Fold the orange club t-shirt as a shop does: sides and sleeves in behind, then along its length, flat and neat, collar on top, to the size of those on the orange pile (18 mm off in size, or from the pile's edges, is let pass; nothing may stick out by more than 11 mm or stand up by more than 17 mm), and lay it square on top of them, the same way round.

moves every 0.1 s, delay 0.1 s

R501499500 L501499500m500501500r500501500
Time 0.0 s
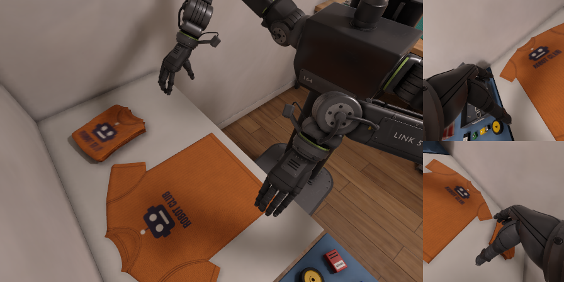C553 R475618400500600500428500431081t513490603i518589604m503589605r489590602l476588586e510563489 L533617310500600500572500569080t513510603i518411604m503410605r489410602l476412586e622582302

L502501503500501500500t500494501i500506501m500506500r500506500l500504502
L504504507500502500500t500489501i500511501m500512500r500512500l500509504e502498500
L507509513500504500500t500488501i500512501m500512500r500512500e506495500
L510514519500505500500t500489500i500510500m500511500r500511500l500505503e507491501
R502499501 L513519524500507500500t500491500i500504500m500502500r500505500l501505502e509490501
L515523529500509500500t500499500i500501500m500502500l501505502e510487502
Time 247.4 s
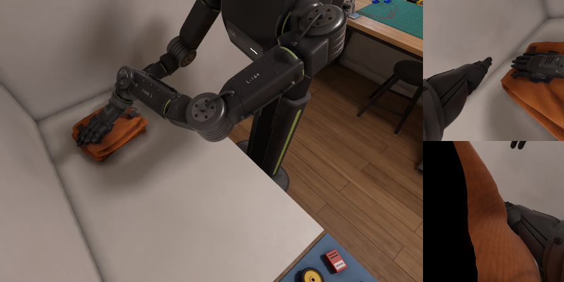C553 R391684395475590464447457427025t546587562i523621581m503629585r485622581l466604570e470635471 L416650381492600495585510552025t546413562i523380582m504371585r485378581l467397571e499601347

R500506499
R501503499i500501499
R501499500
R501494500
R501488501502500499500l501499501
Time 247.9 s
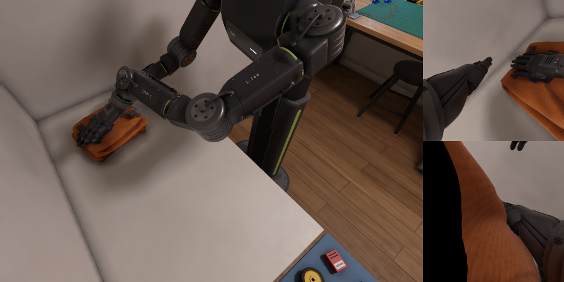C553 R391684395475590465447457427026t546587563i522622580m503629585r485622581l466603572e470635471 L416651381492600495585509552025t546413562i523380582m504371585r485378581l467397571e499601347

R501481501503500499500
R500477502t499500500l500501500
R496478505t501501498
R491482508
R485488511t502501498
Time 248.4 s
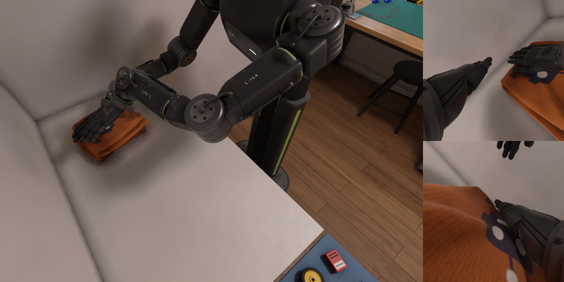C553 R391677396476591467447460426027t545587564i523622580m503629585r485622581l467603572e471635473 L416650381492600495585510552025t546413562i523380582m504371585r485378581l467397571e499601347

R482493513
R480497514500501501500
R480499515
R480502515499502501500t501500500
R483507514
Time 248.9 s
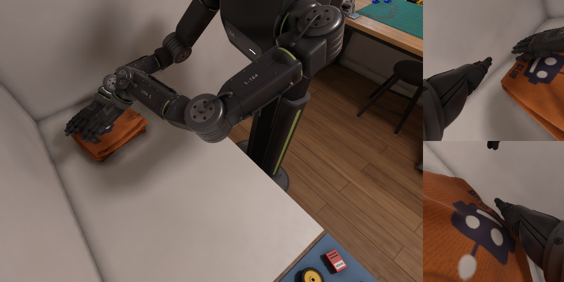C553 R383675401476591467446459426026t547587563i523622580m503629585r485622581l466603572e466632474 L416651381492600495585509552025t546413562i523380582m504371585r485378581l467397571e499601347

R489514509
R495519505
R499520502t499501500
R501519501
R501515501
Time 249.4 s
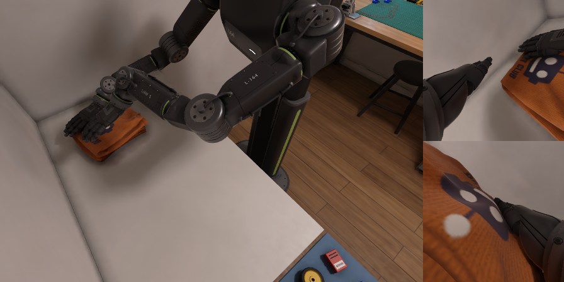C553 R379681404475591467446458427026t547587563i523622580m503629585r485622581l466603572e463630472 L416651381492600495585509552025t546413562i523380582m504371585r485378581l467397571e499601347

R501511500
hold
hold
hold
hold
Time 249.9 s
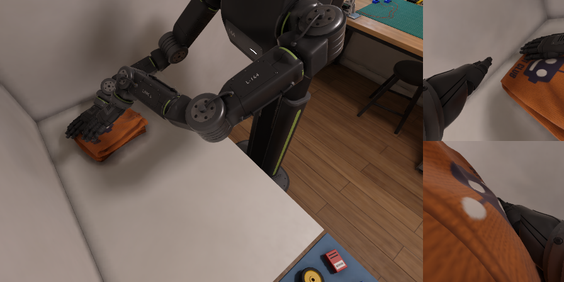C553 R379684404475591466445458428025t547588561i523622580m503629585r485622581l466603572e462629469 L416650381492600495585510552025t546413562i523380582m504371585r485378581l467397571e499601347

Rt499499502m501499500
R502505500
R502506500
R502507500
R503507500t500499502m499500500
hold
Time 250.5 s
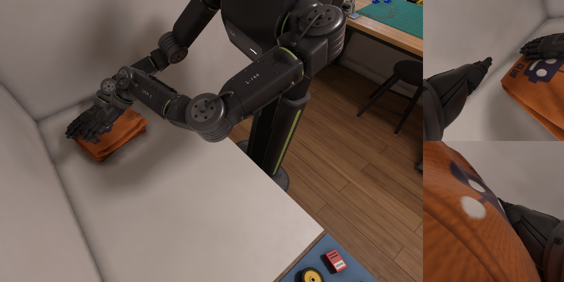C553 R379684404475591466445458428025t547588562i523622580m504628585r485622581l466603572e462629469 L416650381492600495585510552025t546413562i523380582m504371585r485378581l467397571e499601347

R503508500t499499503
Ri500499500
hold
Rt500498503i500499501r500500501
Rt501498503
hold
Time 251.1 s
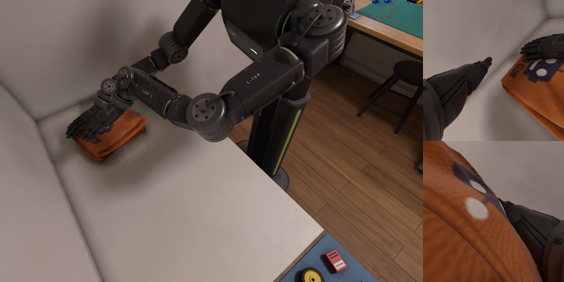C553 R379684404475591466445458428024t546588562i522621580m503628585r485622581l466603572e462629469 L417650381492600495585510552025t546413562i523380582m504371585r485378581l467397571e499601347

Rt500498503
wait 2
R502507500
hold
R502508500
hold
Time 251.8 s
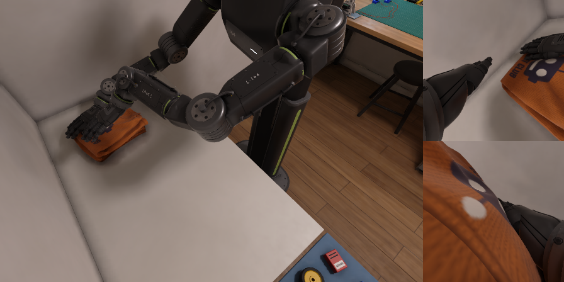C553 R379684404476591466445458428025t547587562i523621581m503628585r485622582l466603572e462629469 L416650381492600495585510552025t546413562i523380582m504371585r485378581l467397571e499601347

hold
hold
R503507500
hold
hold
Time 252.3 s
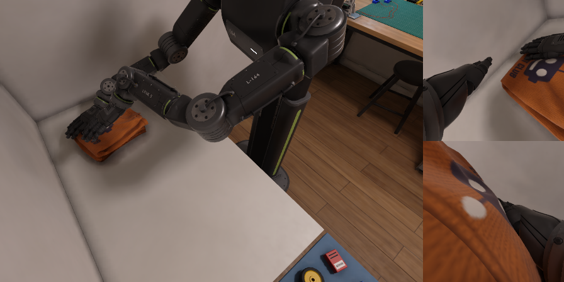C553 R379684404476591466445458428025t547587562i523621581m503628585r485622582l466603572e462629468 L416650381492600495585510552025t546413562i523380582m504371585r485378581l467397571e499601347

hold
hold
R503504500
R503499500
R503492500501500502500t499499503
R504485501
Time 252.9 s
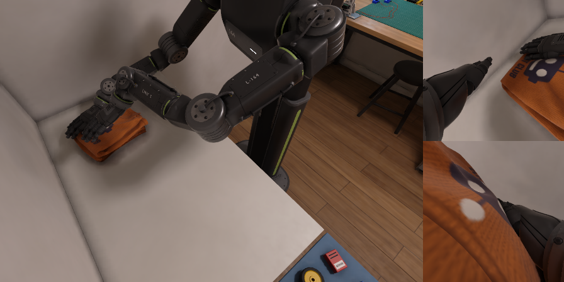C553 R379683404476591466445458427025t547587563i523621581m503628585r485622582l466603572e462629469 L416651381492600495585509552025t546413562i523380582m504371585r485378581l467397571e499601347

R506479504500501503500
R509475507
R515479513499501502500t500501499
R520485518t502501498
R523492522499501501500
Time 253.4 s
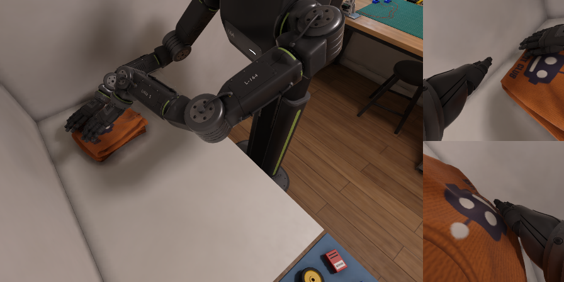C553 R381676407473590467446457428026t546586565i523621581m503628586r485622582l466603572e466632477 L416650381492600495585509552025t546413562i523380582m504371585r485378581l467397571e499601347

R524495524
R525498524t500501499
R525499525499501500500
R525500525
R525501525t501500500
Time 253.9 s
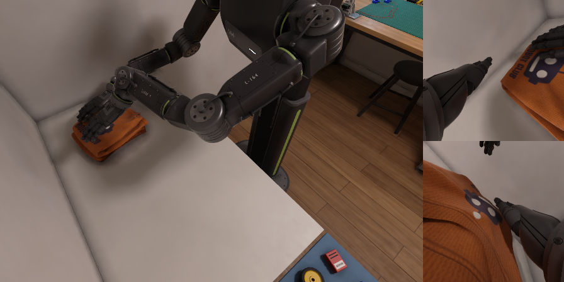C553 R391675417472590466445456429025t548587562i523621581m503628586r485622582l466603572e474635489 L416651381492600495585509552025t546413562i523380582m504371585r485378581l467397571e499601347

R524502524500501500500t499500500
R524504524
R521509521500501501500
R517515517
R511520511
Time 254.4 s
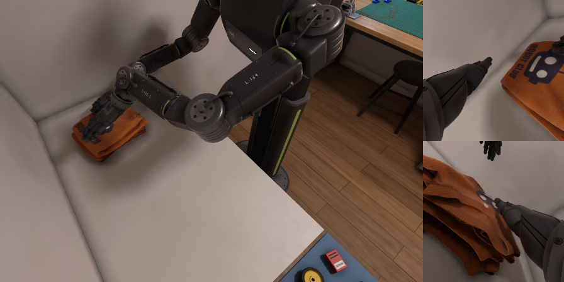C553 R400677426471589466444455430025t547587562i523621581m503628586r485622582l466603572e483636500 L416651381492600495585509552025t546413562i523380582m504371585r485378581l467397571e499601347

R507522505
R503520502
R501515500
R501510500
Rm500500501
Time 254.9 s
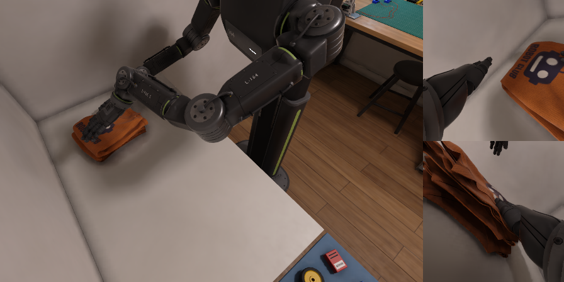C553 R401684428470589466444454431026t547587562i523622580m503629584r485622582l466603572e484635502 L416651381492600495585509552025t546413562i523380582m504371585r485378581l467397571e499601347

Ri500498502r500499500
R501504500m500498503r500499500
Rt501499502i499497503
Ri499497504m501497503r500499501
Ri499496504m501497504
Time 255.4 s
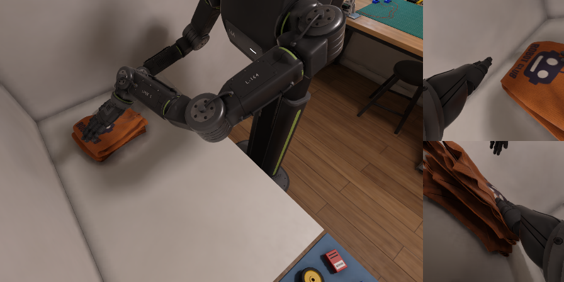C553 R401684428470589465444454431026t547588561i523622579m503630584r485622580l466603572e484635502 L416651381492600495585510552025t546413562i523380582m504371585r485378581l467397571e499601347

R501505500t500499502i500496505r500499502
R501507500
R501507500501500499500t500499502
R501508500t501498503i500496505m500496504r500498502
hold
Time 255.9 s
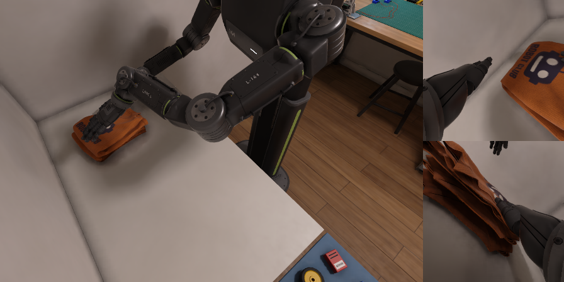C553 R401684428470588465444453431026t547588562i523622580m504630585r485622581l466603572e484635502 L416650381492600495585510552025t546413562i523380582m504371585r485378581l467397571e499601347

R501508501t502498503i500495505r500498502
R501509501t500498503m501496504
Rt501498503
Ri499495505
Rt500498503i499495506
